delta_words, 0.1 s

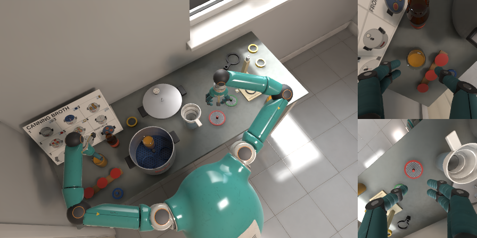R 134 1210 621, 0 100 0, -100 0 4, 39, tips 0 -29 146, 12 28 146, -12 28 147. L -504 1265 363, 1 100 1, 87 0 -50, 70, tips 0 44 146, 12 -42 147, -12 -43 147. Base. Camera 1424, -5 92 40, 100 5 0

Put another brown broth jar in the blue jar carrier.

R right 0 open 1t500499500i500500500m500500500 L left 1 down 9 near 1 open 1t500500500i500500500m500500500 B500500500
